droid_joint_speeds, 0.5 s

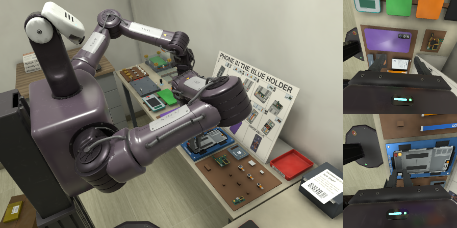R joints 110 16 -112 107 -69 13 90, 417 -24 45, 0 0 -100, 100 0 0, 16. L joints 124 34 -131 94 -68 27 55, 527 223 96, -1 0 -100, 100 0 -1, 81. Torso joints 677. Base. Camera 75 -651 723, 31 75 -58, 88 -45 -11

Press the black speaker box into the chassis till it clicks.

[-0.03, 0.00, -0.02, 0.00, 0.01, -0.03, -0.01, 0.89, 0.00, 0.00, 0.00, 0.00, 0.00, 0.00, 0.00, 0.26, 0.000, 0.000, 0.000, 0.000]
